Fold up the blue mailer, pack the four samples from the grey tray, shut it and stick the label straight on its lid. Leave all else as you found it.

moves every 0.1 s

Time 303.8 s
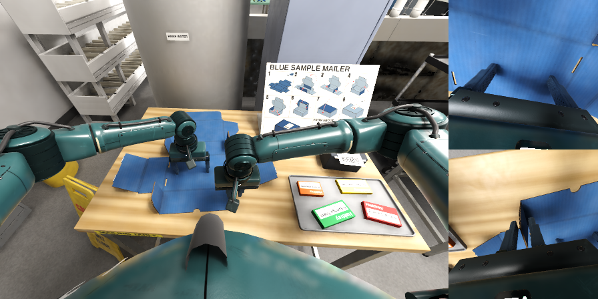C548 R507622317499599512400500495022e581554310 L470632347500600501400500494100e414558302 E496547

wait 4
R500501502
hold
hold
hold
R498500501500500500496
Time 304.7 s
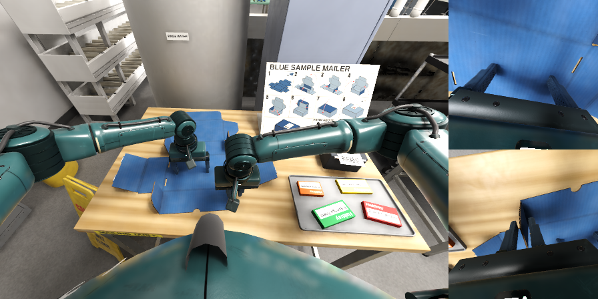C548 R507622317499599512400500495022e581554310 L470631347500600501400500494100e414558302 E496547

R496500502
R497501502500500500496
hold
R500501501500500500496
hold
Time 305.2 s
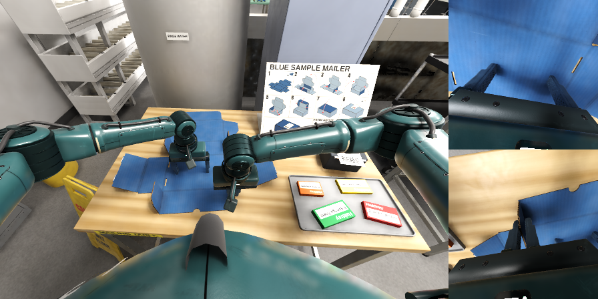C548 R506622317499599513400500495010e580554310 L470631347500600501400500494100e414558302 E496547

R500500501499500500497
hold
R500499504500500500497
R500496508499500500500
R498492516e499492502
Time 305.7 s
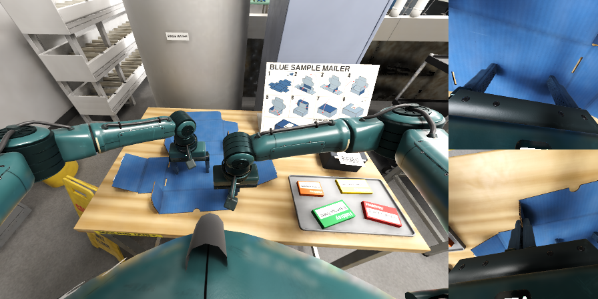C548 R506622318500599510400500494002e580554310 L470631348499600501400500494100e414558302 E496547

R497489523499501500500e497490503
R496488529500501501500e496491503 L500510497
R496490532501501501506e495492503
R495494533502503502500
R495499533502503502500
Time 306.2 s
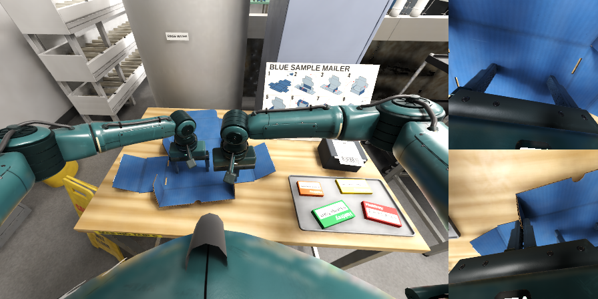C548 R506618329501600504400501493004e578551312 L470632348499600502400499493100e414558302 E496547

R496506531501502502506
R496513530500502501500
R497518526499501501500
R498522522499501501500
R498525515499501500500
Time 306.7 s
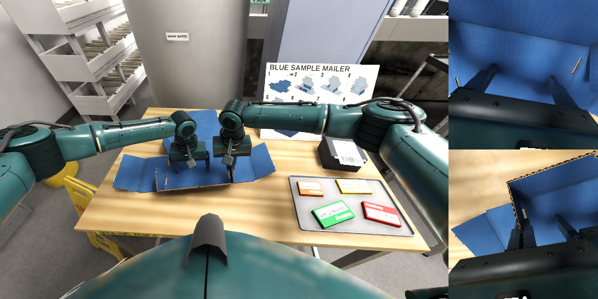C548 R505623343500600501400500494003e573553313 L470632348499600502400500494100e414558302 E496547

R498524509
R499521504
R500517500499501500500
hold
hold
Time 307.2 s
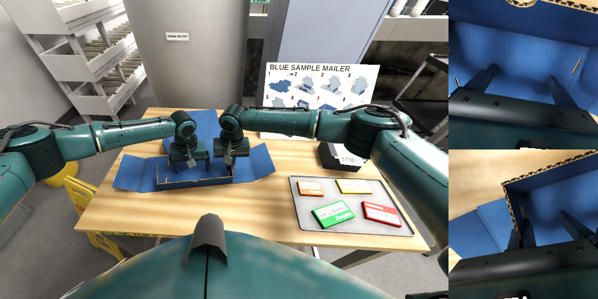C548 R505628346499600501400499495003e570556313 L470632348499600502400500494100e414558302 E496547

hold
R499508496500500499527
R499506497
R499501500
R500496502
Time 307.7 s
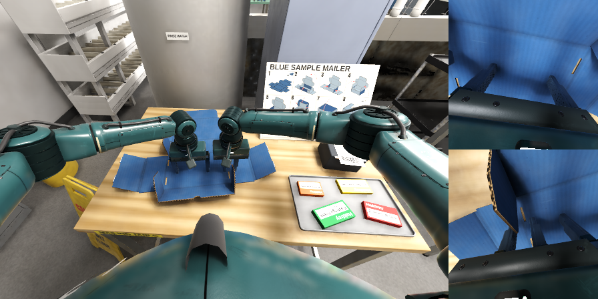C548 R505629345500600501400500494030e570557312 L470631348499600501400500494100e414558302 E496547

R500496508501500500500
R499496516502500500500
R499495525503500500500
R499493532503500500500e488493503
R499492534504500501500e487491504
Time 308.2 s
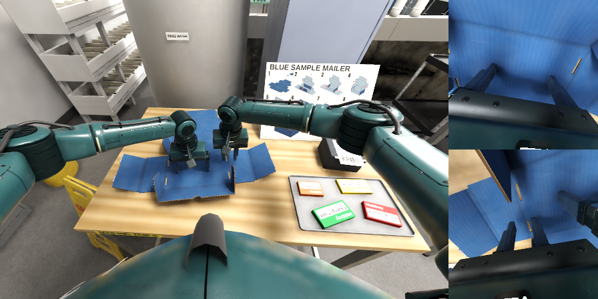C548 R504626355500600504400500495030e566555313 L470631348499600501400500494100e414558302 E496547

R499493534504500500500
R499493534504500500500
R499493534504500500494
R499496531503500500500
R499498526502500500490
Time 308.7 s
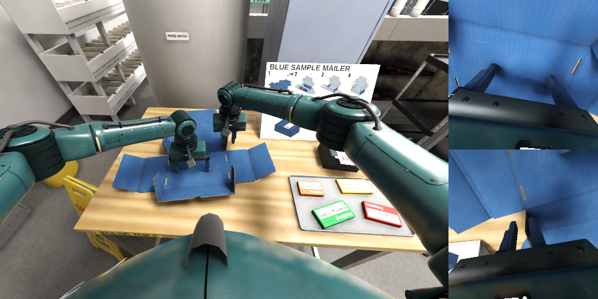C548 R504622375500599511400500494020e556553315 L470631348499600501400500494100e414558302 E496547

R499500519
R499501513
hold
R500501502
hold
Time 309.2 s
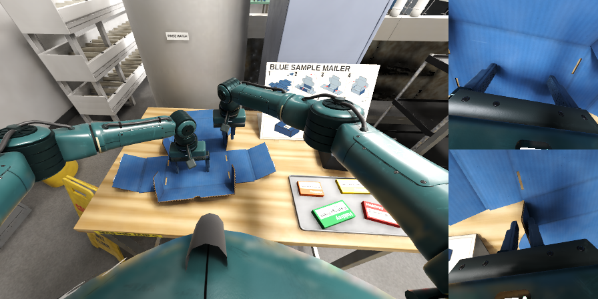C548 R504622379500599512400500494020e549553314 L470631348499600501400500494100e414558302 E496547

hold
R493501509500498500496
R488501515500495500500
R490501510500496500496
hold
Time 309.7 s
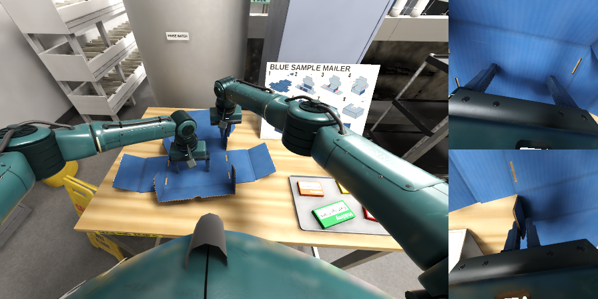C548 R501622383499599512401500490012e538553313 L470631348500600501400500494100e414558302 E496547

R500501501500500500497
R499501501
R499501501500500500497
R500500500
R501498498500500500497
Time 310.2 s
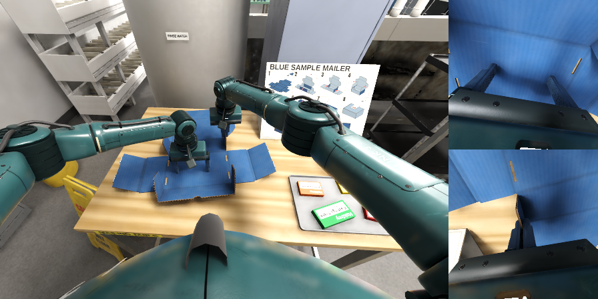C548 R501622383499599512401500490003e538554313 L470631348500600501400500495100e414558302 E496547

R501496494
R501492488
R500488481499500500506
R500487474e533490503
R499490471e528491502
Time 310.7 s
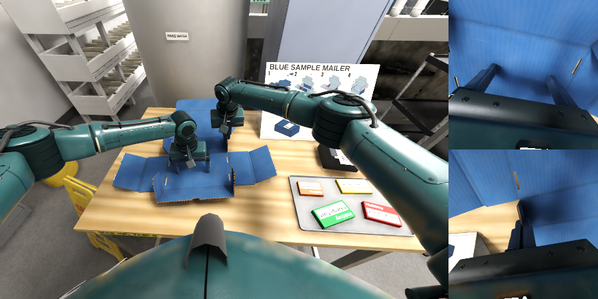C548 R502619375500599515400501491003e553552315 L470631347500600501400500496100e414558302 E496547

R499497471
R498501470497498501506
R499507470
R499513471
R499519473
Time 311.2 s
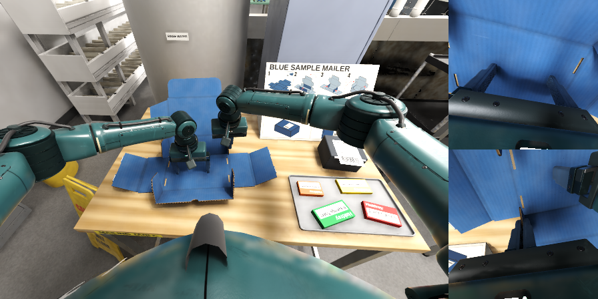C548 R503619362499599515400501491003e565551315 L470631347500600501400500496100e414558302 E496547

R499524476
R500527482
R499528488
R499523494e498508499
R498518498
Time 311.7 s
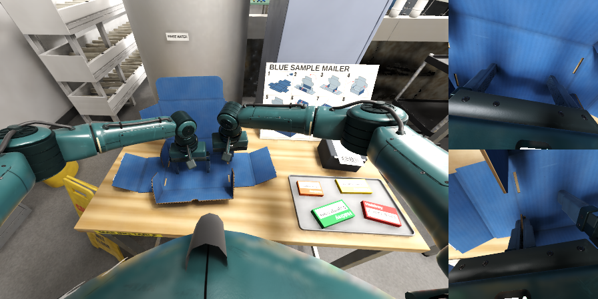C548 R504627356499599514400500491003e568555314 L470631348500600501400500495100e414558302 E496547

hold
R499512501
hold
hold
L498502499499501500500
L497495499499504500495
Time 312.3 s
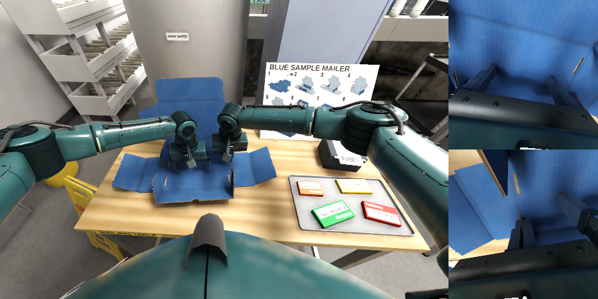C548 R504628355499599513400500491003e568555314 L470631347499600501400499496100e414558302 E496547

L496488498500510499500
L496483498501515499495
L496485498500517500500
L495486498500518501496
L495486498500518501500
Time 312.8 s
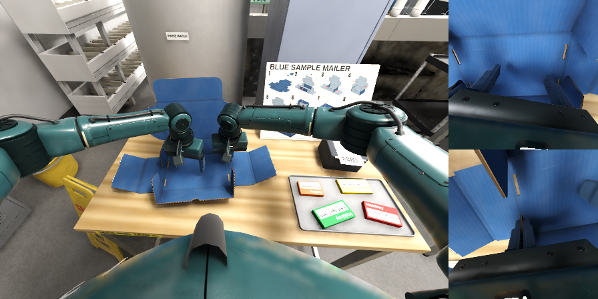C548 R503628355499599513401500490003e568555313 L468624345499600501403499523086e410553301 E496547

L495487498501518501495e493488499
L495487498501518501500
L495487497500518500496
L494488496500518500500
L493489495500518501495
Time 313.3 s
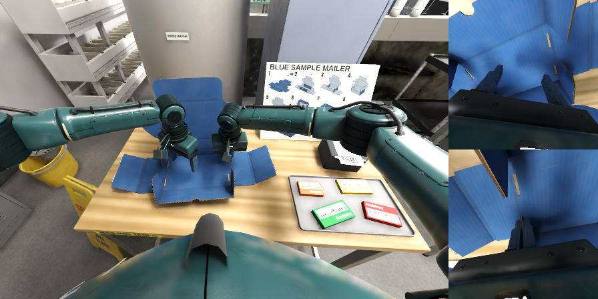C548 R503628355499599513401500490003e568555313 L465616343499600503416497555077e405548300 E496547

L492488495500518501500
L490488494500518501496
L489490492501518501500
L489490492501518500495
R500507499 L489490492500518500500
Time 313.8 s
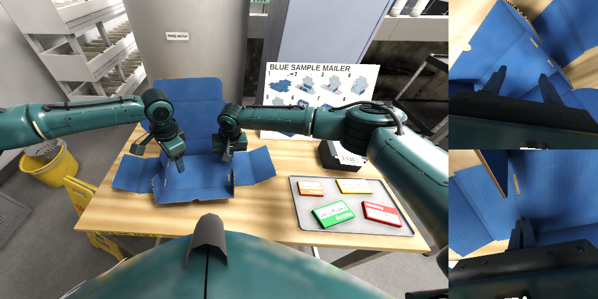C548 R503628355499599513401500490003e568555313 L459610339499600505440495580063e398545296 E496547

L489490492500518501496e489490493
L489490492500518501500
L489490491500518500495
L487493490500518500500
L486495490501518501496
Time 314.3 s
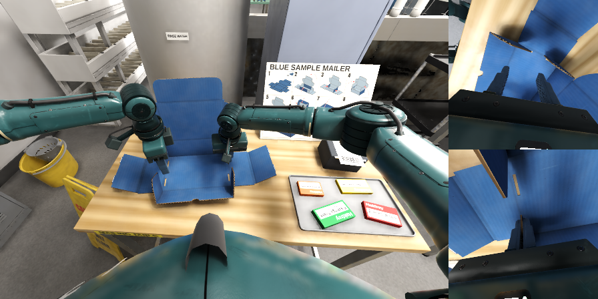C548 R503628355499599514401500490003e568555313 L453604334499600506472494596054e391541291 E496547

L483501488501517501500
L481509486500516501500
L486516490500510500500
L493518497500504500500
L498513505
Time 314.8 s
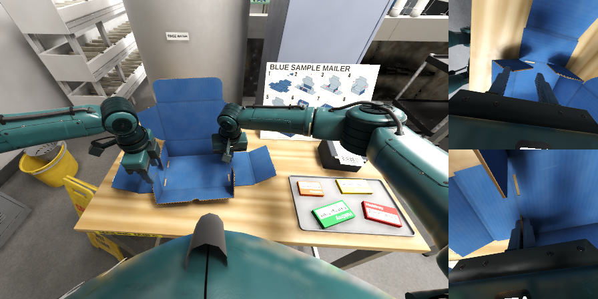C548 R504628355499599514400500490003e568555313 L446609329500600507494493600050e384543284 E496547

L499506513
L499506518
L498508521
L498509521e508501508
L498511520e508501508
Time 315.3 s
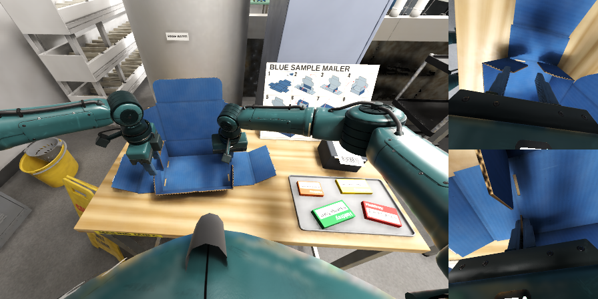C548 R503629356499599514401500490003e568555313 L445609338500600507495493600050e387543288 E496547

L498513520
L499514519
L499516518
L499516515
L499515510
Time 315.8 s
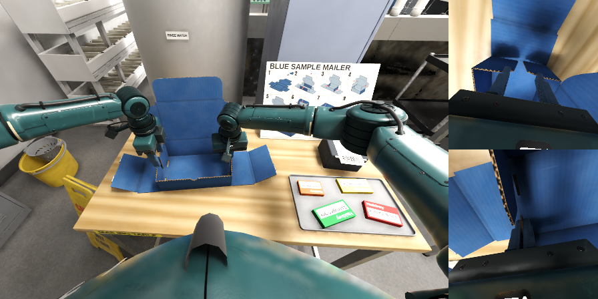C548 R503628355499599514401500490003e568555313 L445612347500600506495494600049e392544292 E496547

L499514507
hold
hold
hold
R499505500499500500522
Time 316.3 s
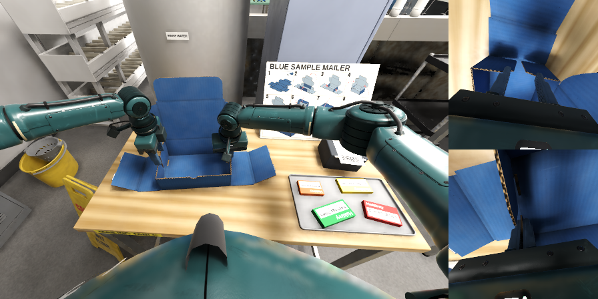C548 R503628356499599513400500490003e567555314 L444612349500600508495492600048e393544293 E496547

R499503500
R499498501
R500493501 L499514501
R500486501
R500477500 L499514501498500500504
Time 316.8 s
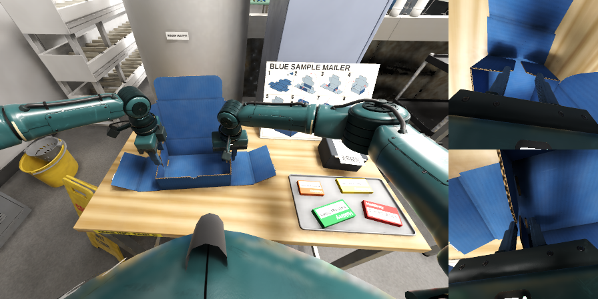C548 R503625355499599513401500490025e568554314 L444612350500600509494491599050e393544293 E496547

R500466500e506480502 L499513501
R504460500500500501494e511477501 L499513501
R520470502503501506500e533485494
R537486505505502510489e554496484
R547499508507503513500e560504476
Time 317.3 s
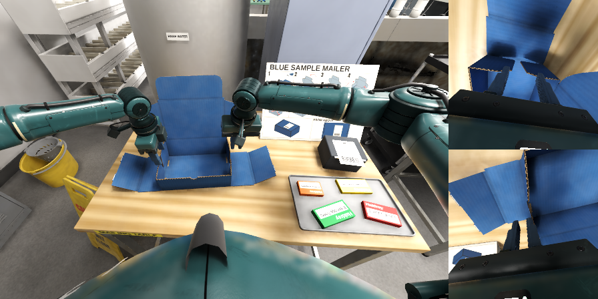C548 R512609355491598518401492491013e583546311 L444613350500600510495490599053e393544293 E496547

R549506508508503514495e561507468
R549509508508503514500
R550509508508503514494
R550510508507503514500
R546513508507503513500
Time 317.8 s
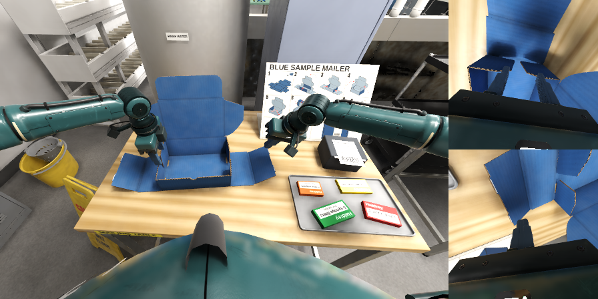C548 R539612358467588533406467494000e612551290 L444613350500600510495490599053e393544293 E496547

R530518506505502509500
R513522503
R503516502
R499507501500501500500
hold
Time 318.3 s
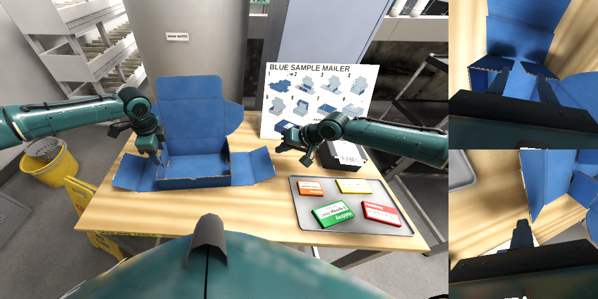C548 R548620359460583539409459494000e617554284 L445613350500600510495490599053e393544293 E496547

R500501501
L498514500497500500495
hold
L499515499497500500489
hold
